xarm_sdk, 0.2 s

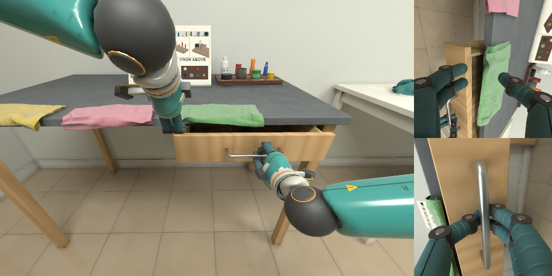R 581 -156 770, 96 2 -27, -27 0 -96, 0, tips 0 -4 143, 12 2 146, -12 2 146. L 563 72 909, 75 2 -66, 66 0 75, 43, tips 0 31 145, 12 -30 147, -12 -30 146. Base. Head 0 32. Camera 200 0 1061, 85 0 -53, 0 -100 0
right.set_servo_cartesian([581.4, -155.7, 770.0, -105.6, 0.3, -89.2])
right.set_gripper_position(0)
right.move_thumb(0.0, -4.2, 143.3)
right.move_index(11.5, 2.0, 145.9)
right.move_middle(-11.5, 2.3, 145.6)
left.set_servo_cartesian([562.9, 72.2, 908.6, 131.5, -0.6, 91.0])
left.set_gripper_position(291)
left.move_thumb(0.0, 30.5, 145.4)
left.move_index(11.5, -29.9, 146.9)
left.move_middle(-11.5, -29.6, 146.4)
base.move(0.0, 0.0, 0.0)
head.move(0.1, 31.6)

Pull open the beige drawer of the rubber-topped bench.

right.set_servo_cartesian([545.4, -155.7, 771.0, -105.7, 0.3, -89.1])
right.move_thumb(0.0, 13.5, 132.5)
right.move_index(11.5, -14.3, 136.5)
right.move_middle(-11.5, -12.9, 137.1)
left.set_servo_cartesian([561.3, 72.2, 909.5, 131.4, -0.6, 91.1])
left.set_gripper_position(292)
left.move_thumb(0.0, 31.2, 145.4)
left.move_index(11.5, -30.1, 146.9)
left.move_middle(-11.5, -29.5, 146.3)
base.move(0.0, 0.1, 0.0)
